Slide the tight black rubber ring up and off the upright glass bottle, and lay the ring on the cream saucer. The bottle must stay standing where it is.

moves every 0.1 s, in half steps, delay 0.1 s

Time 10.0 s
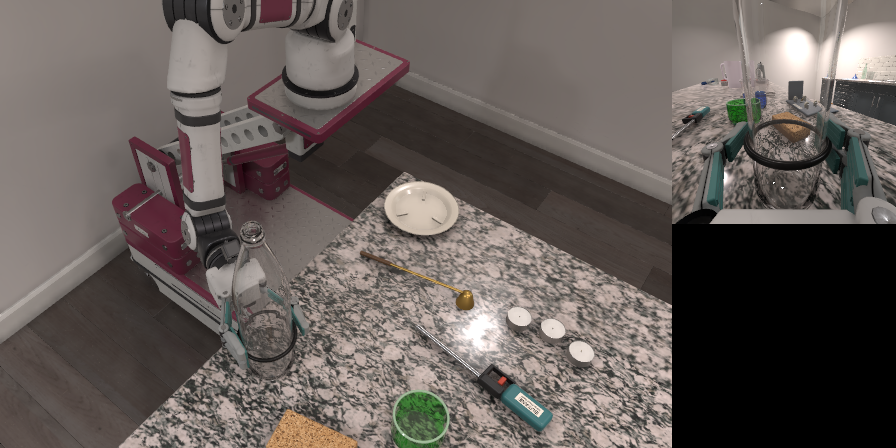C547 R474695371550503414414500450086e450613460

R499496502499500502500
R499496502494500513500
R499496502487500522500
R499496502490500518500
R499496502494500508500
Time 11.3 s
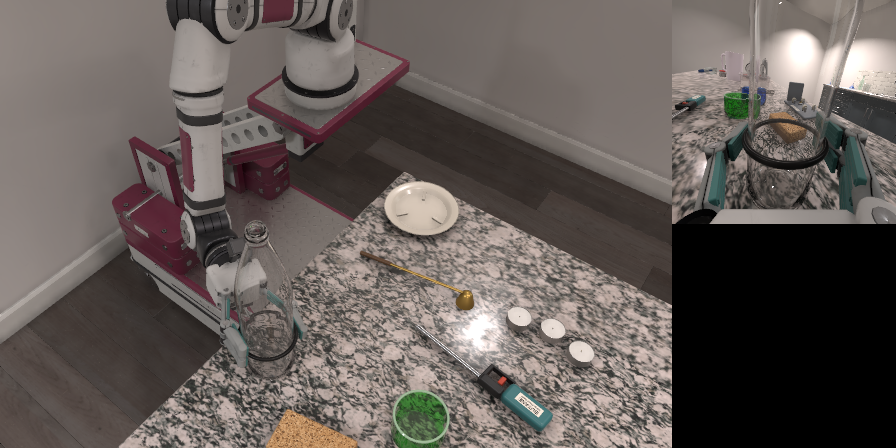C547 R474695371550504414415486450082e451612460

R500496503502500494500
R502494501505500489500
R502492501508500486500
R503492502509500484500
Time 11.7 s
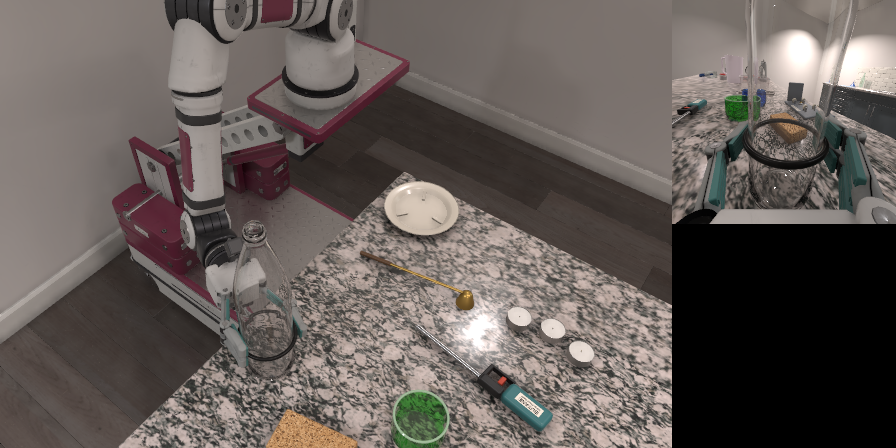C547 R474695371550503414414491450081e451612460

R500494503507502490500
R502496501502500497510
R502496501501500498506
hold
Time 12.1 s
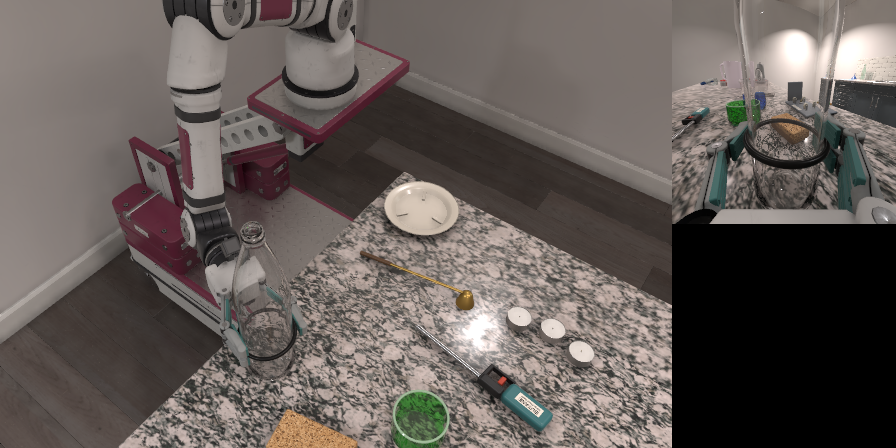C547 R474694371550503414414500450084e450612461

hold
R499496502499500502500
R499496502494500513500
R499496502487500522500
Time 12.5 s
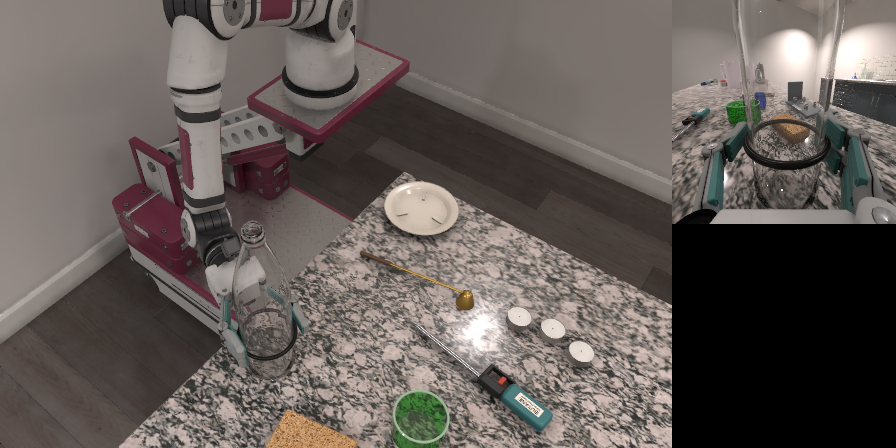C547 R474694371550503414413500450086e450612461

R499496502487500518500
R499496502494500508500
hold
R500496503499500502500
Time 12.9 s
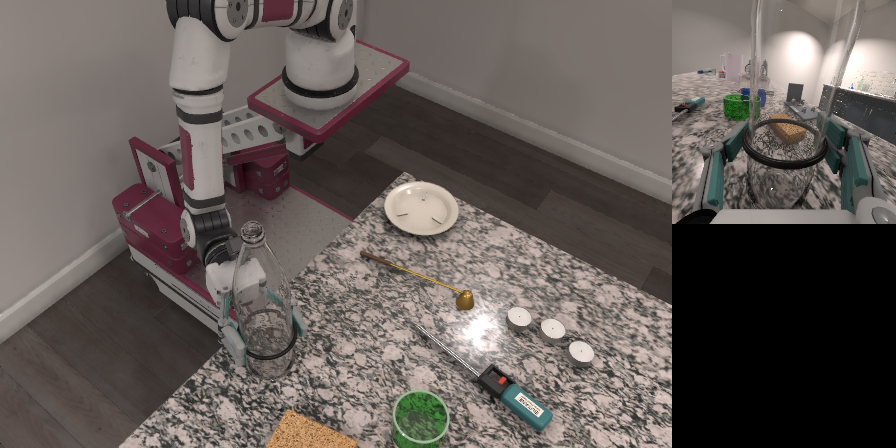C547 R474694371550503413414486450086e451612460

R500496503499500502484
R502496501500500500500
hold
hold
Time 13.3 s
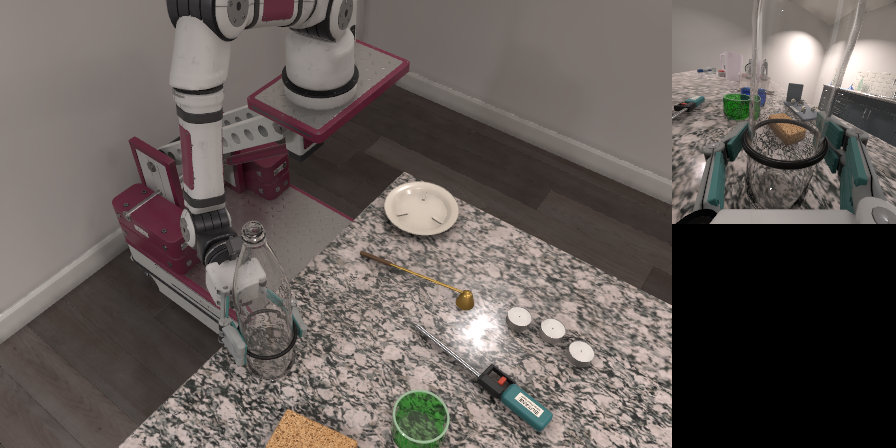C547 R474694371550503413414485450083e452612460

R500498503500500500500
R500496503503500495500
R502494501506500487500
R502492501508500486500
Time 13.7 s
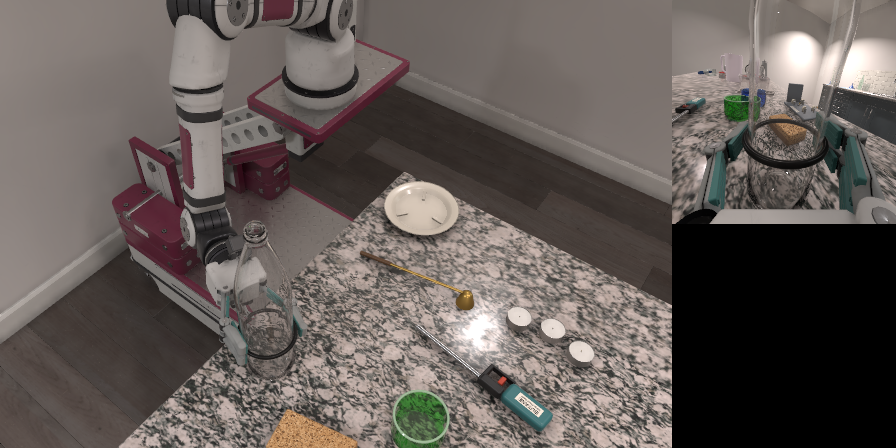C547 R474693371550503413414488450082e451611461

R502492501508500486500
R500494503507500490500
R500496503503500495510
R502496501501500498506
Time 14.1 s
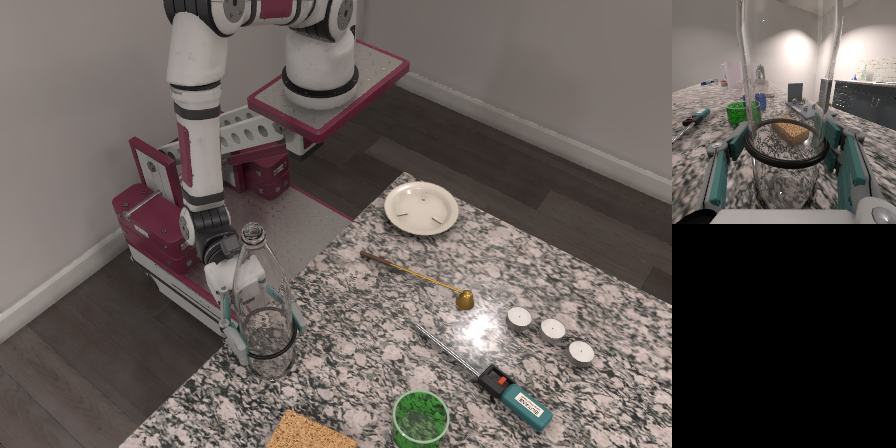C547 R474692371550503414414500450080e450611461

hold
hold
hold
hold
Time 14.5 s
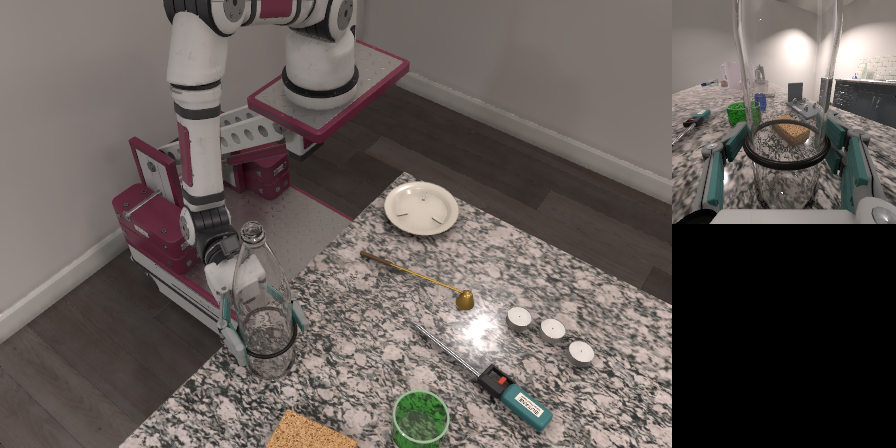C547 R474692371550504414414500450086e450611461

R499496502492500511500
R500496500487500522500
R500498500489500519500
R499496502493500510500
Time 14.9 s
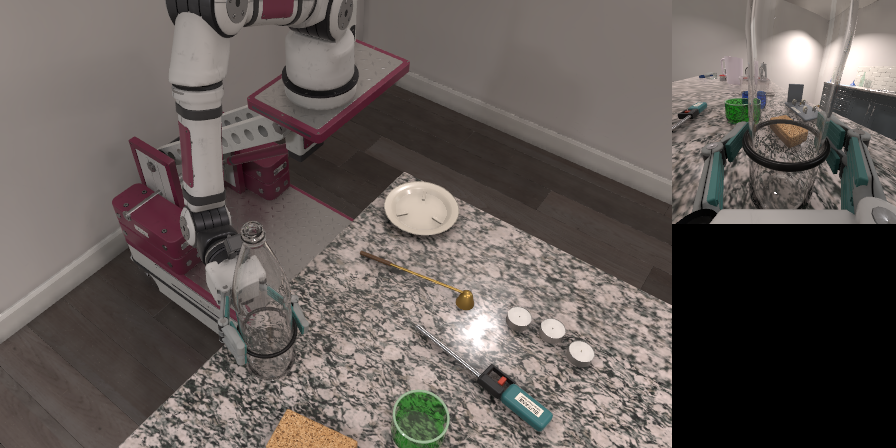C547 R474692370550504414414489450086e451611461

hold
R502496501499500502500
R502496501500500500484
R500496503500500500500
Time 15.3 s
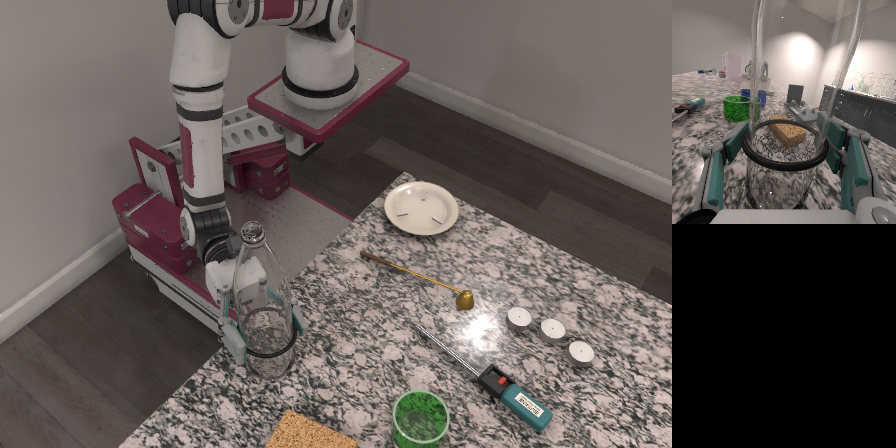C547 R474693370550503413415485450086e452611461

hold
hold
hold
R500496503503500495500
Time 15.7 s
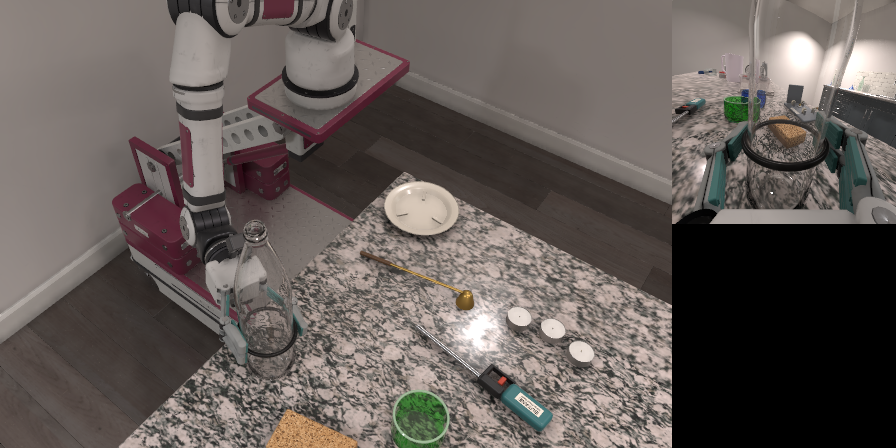C547 R474692370550503413415486450082e452611461

R502494504508500489500
R502492504508500486500
R502492501508500486500
R502494501505500489500
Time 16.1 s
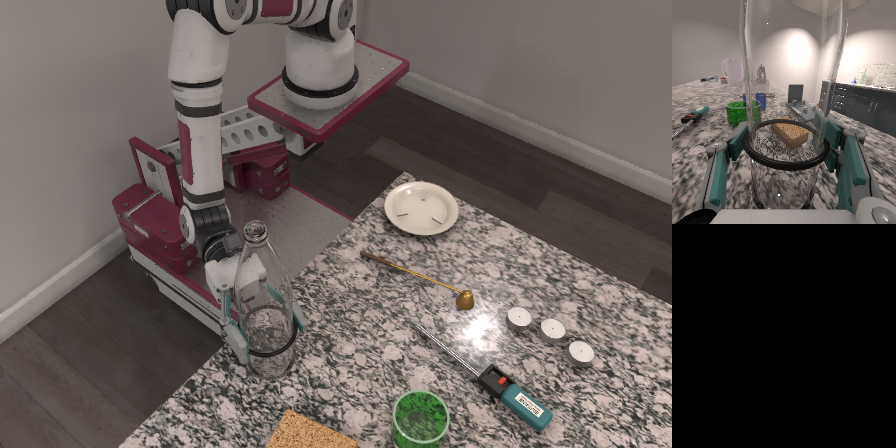C547 R474691371550503414414496449080e451610462

R502496501502500497510
R502498501501500498506
R500496503
hold
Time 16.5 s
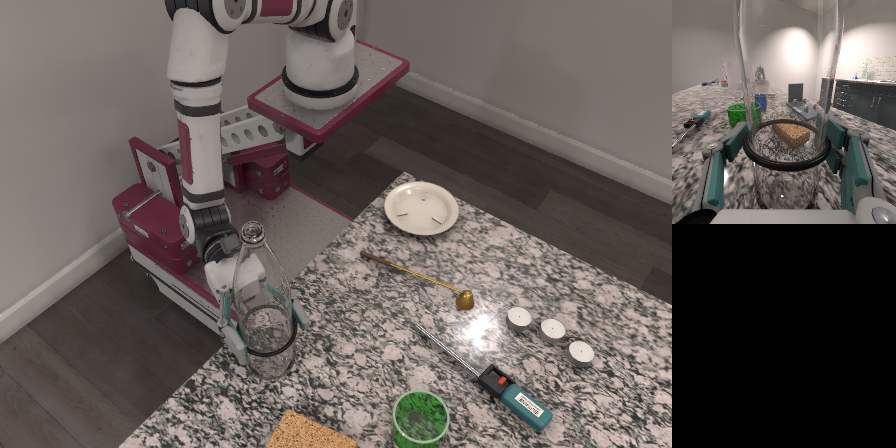C547 R475691371551504414414500449086e451610462

R500496503499500502500
R499496502492500511500
R497496500487500522500
R497496500490502518500
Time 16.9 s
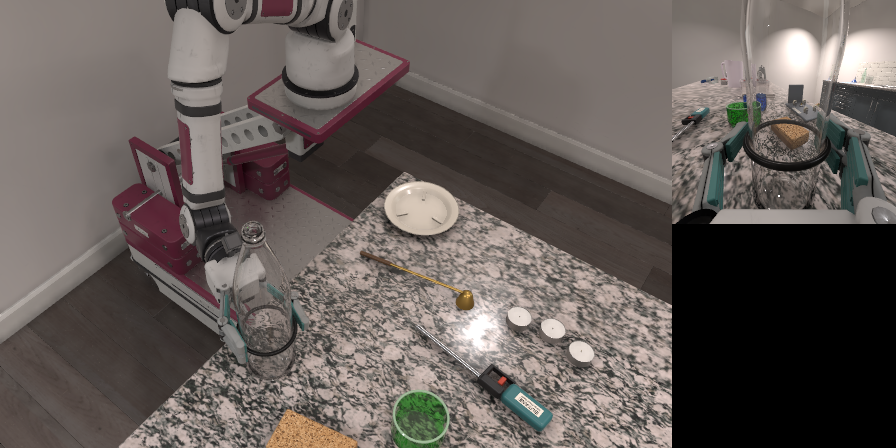C547 R474691371550503414414493449086e451610462

R499496502494502508500
R500496503498500503500
hold
R502496501
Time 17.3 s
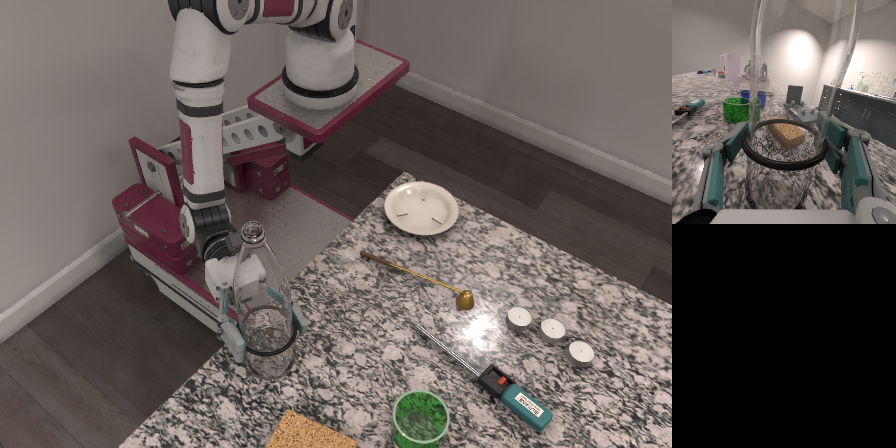C547 R474691370550504413414486450086e452610461

R502496501500500500484
hold
R500496503
hold
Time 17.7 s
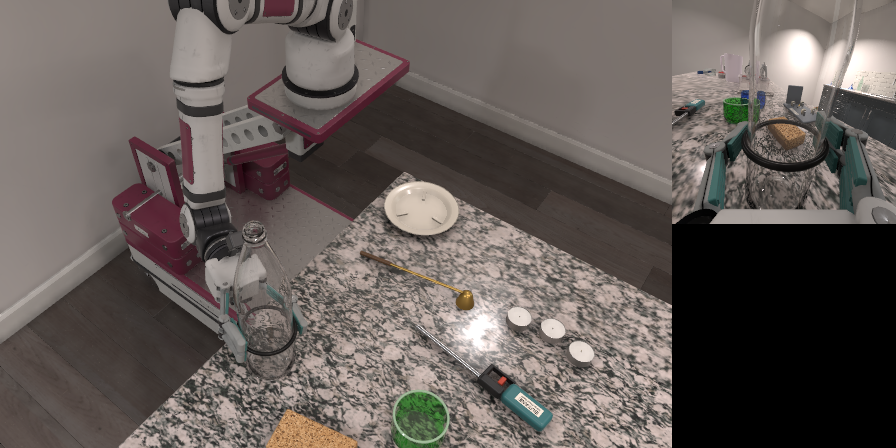C547 R474691370550504413414486450083e452609461

hold
R500496503503500495500
R500494503505500489500
R502492504508500486500
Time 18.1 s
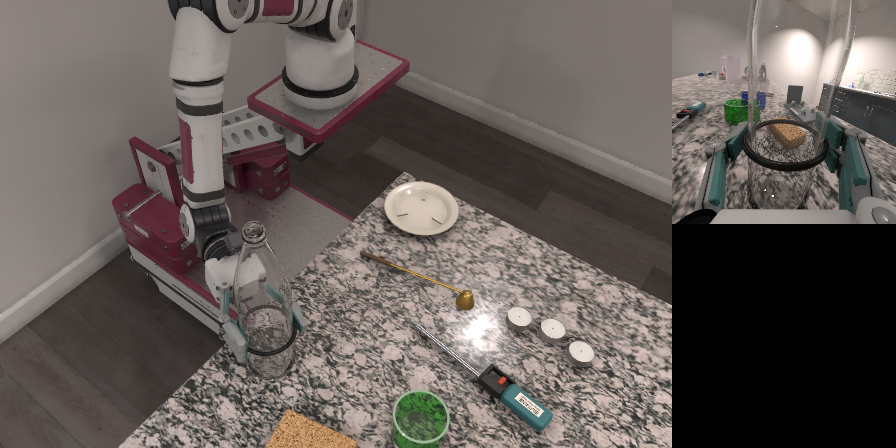C547 R474691370550504413414490450082e452609462

R503492502508500486500
R502494501504500491500
R502496501502500497510
R502496501501500498506
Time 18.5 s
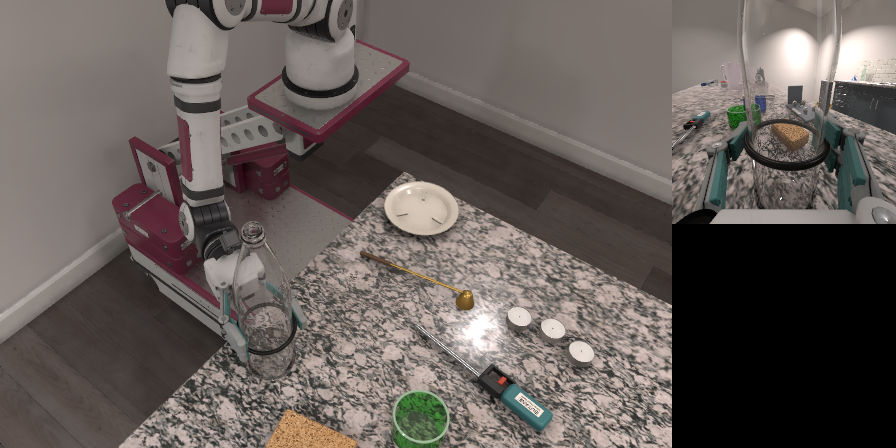C547 R474690371550503414414499450080e451609462

hold
hold
R500496503499500502500
R499496502492500511500
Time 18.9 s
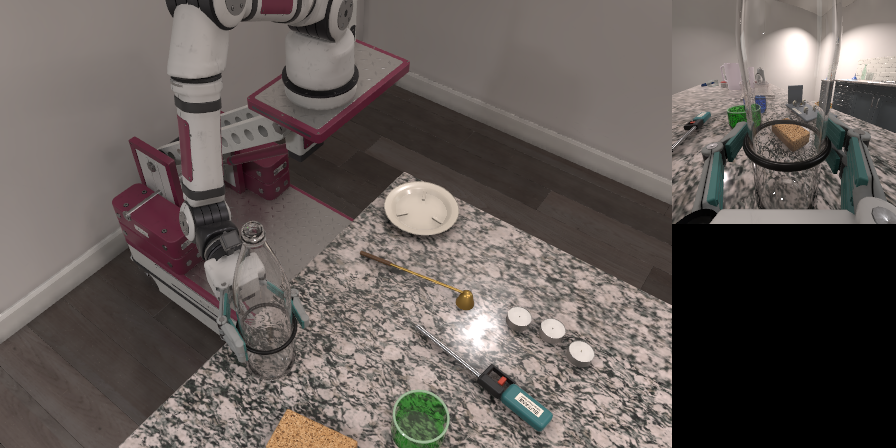C547 R475690371550504414414500450086e451609462

R499496502488500521500
R499496502490500518500
R499496502493500510500
hold
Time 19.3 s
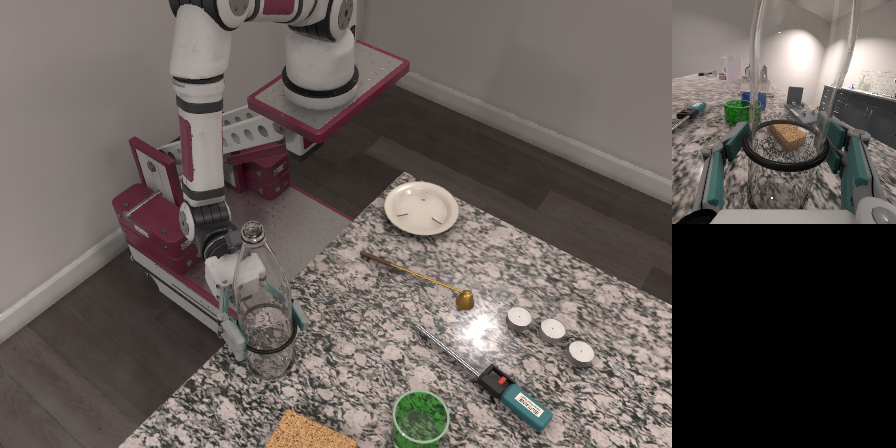C547 R474690370550503413414486450086e452608462

hold
R500496503500500500484
hold
hold
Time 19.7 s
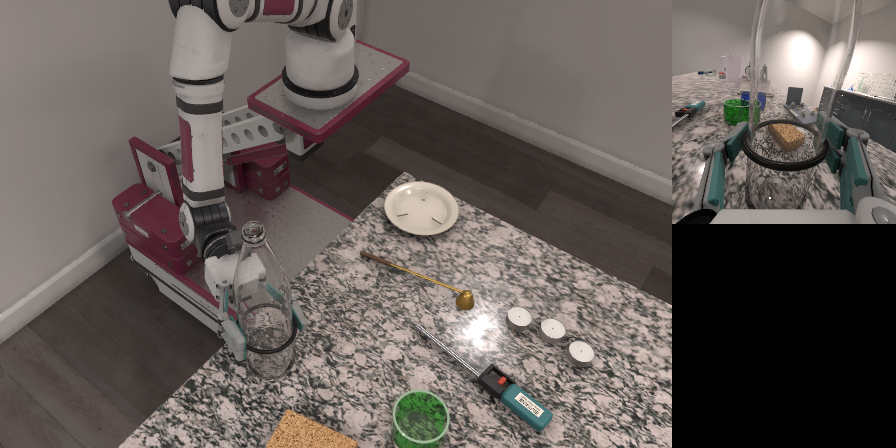C547 R474690370550503413415485450084e452609462

hold
R500498503500500500500
R502496501503500495500
R502494501508500489500
